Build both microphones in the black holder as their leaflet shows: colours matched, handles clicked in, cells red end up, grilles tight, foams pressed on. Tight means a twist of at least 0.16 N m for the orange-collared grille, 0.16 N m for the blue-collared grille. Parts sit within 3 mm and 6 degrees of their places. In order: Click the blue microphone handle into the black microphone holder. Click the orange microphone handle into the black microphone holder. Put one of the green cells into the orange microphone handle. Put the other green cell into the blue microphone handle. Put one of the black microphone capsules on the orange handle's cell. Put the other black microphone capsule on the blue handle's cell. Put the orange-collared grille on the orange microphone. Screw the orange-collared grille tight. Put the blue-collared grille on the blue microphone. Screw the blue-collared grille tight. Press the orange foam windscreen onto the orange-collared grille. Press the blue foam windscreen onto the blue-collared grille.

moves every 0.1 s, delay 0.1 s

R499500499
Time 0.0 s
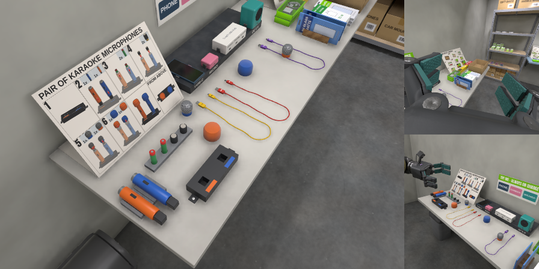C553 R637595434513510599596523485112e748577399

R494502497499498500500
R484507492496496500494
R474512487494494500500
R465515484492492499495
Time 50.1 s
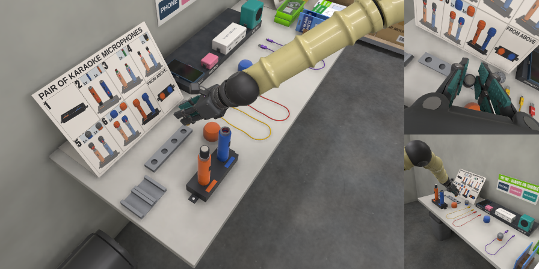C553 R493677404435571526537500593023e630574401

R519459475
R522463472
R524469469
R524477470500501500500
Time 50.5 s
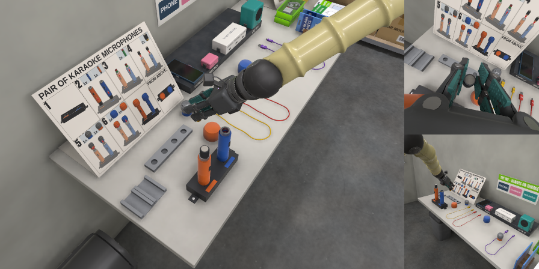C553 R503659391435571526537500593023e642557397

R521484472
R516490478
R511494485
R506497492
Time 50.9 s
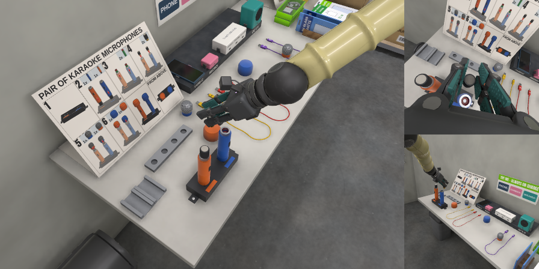C553 R510654382435571527538500592023e647552396

hold
hold
hold
R508501499
R517503499
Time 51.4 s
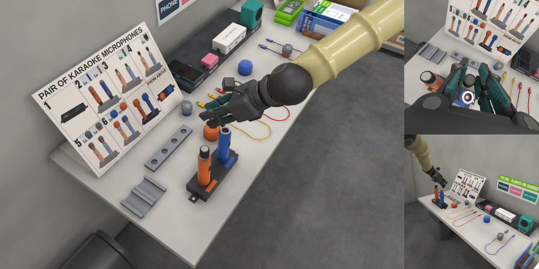C553 R511653381435571527538500592023e648552395

R520504499
R517506500
R509508500
R502509499
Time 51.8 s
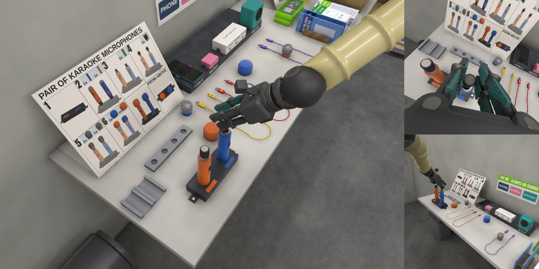C553 R519655380435571527538500592023e653552398

R500509500
R500509500
R500505500
hold
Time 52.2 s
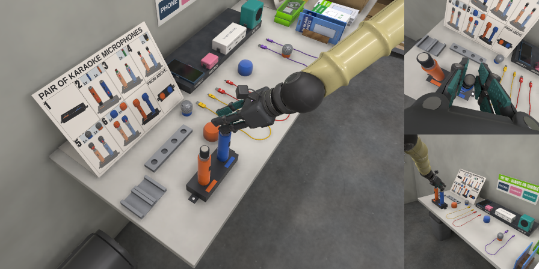C553 R519660380435571527538500592023e653555400

hold
R500500500500500500514
hold
R500499500
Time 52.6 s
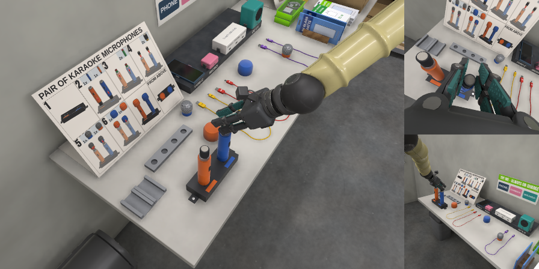C553 R519660380435571527538500592030e653555400

hold
hold
hold
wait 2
R500495499499496498500
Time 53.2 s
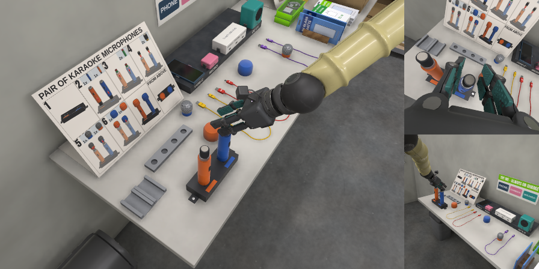C553 R519659380435571527538500592038e653555400

R500489499499492497500
R501483501499489495500
R503482504499487494508
R507486513499486495500
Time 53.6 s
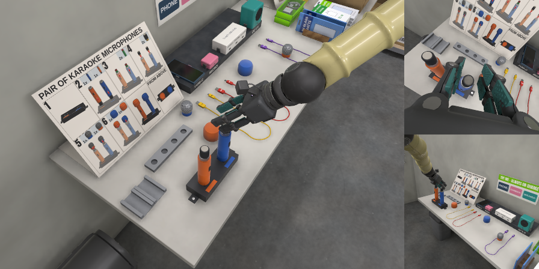C553 R520654381437575517526500597038e656546394

R511493521499487496500e525510514
R515497527499488495508e534534532
R519500533499487495500e537545537
R520501536500486495506e537546534
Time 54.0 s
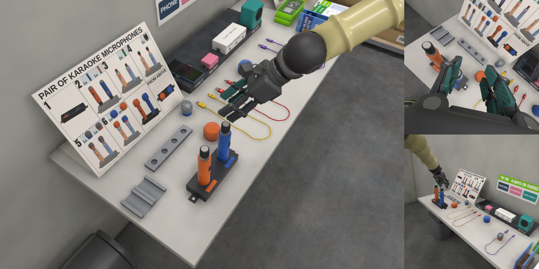C553 R525652390440580504507500600054e669556404

R522502539501485494500
R524505543501484493503
R526507547501483493500
R526508547501482493500
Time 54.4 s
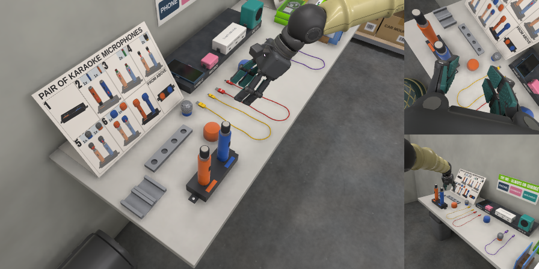C553 R533652406447584493487500599062e679571413

R526509547502482493500
R525509545503482493504
R525510546504482493500
R525511546504483494500
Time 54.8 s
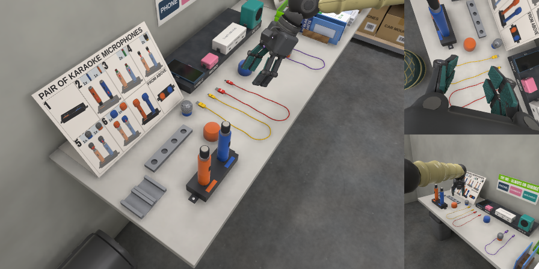C553 R545656426459589482461501592066e686584419

R525511547504483494500
R525511547505483493500
R525511545506483494500
R525512546506483494500
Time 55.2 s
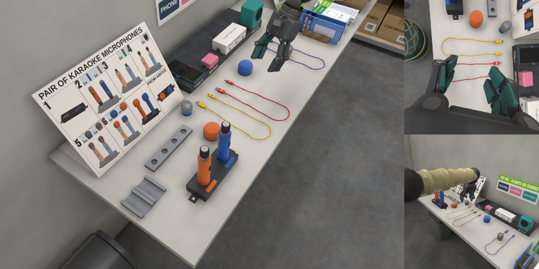C553 R558661449474594477435500576066e684592421

R525512546506483494500
R525512547507483494500
R525512547507483495500
R525511546508482496500
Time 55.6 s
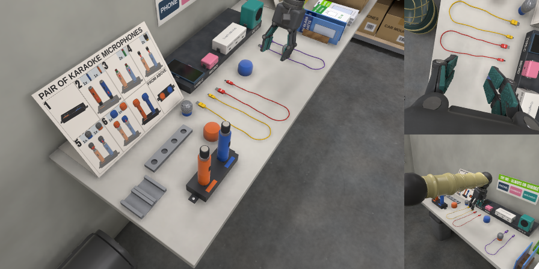C553 R569667470486597479418500557066e679597422

R524511546508482496500
R525512547508483496500
R524512547508483496500
R524511547509483497500
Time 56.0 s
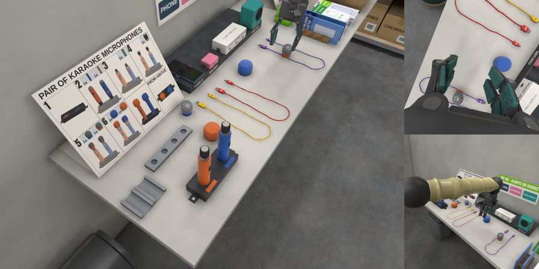C553 R580672490495599485406500533066e674602422

R524510547509483498500
R524510547509483498500
R521515541508485498500
R515521530507488499500
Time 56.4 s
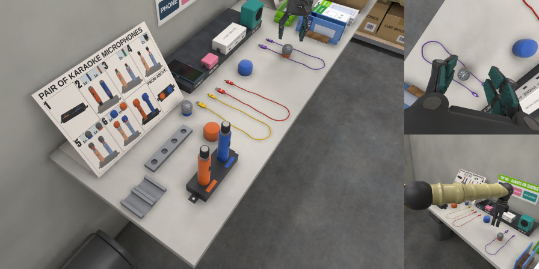C553 R591677511499600495400499508066e669608423

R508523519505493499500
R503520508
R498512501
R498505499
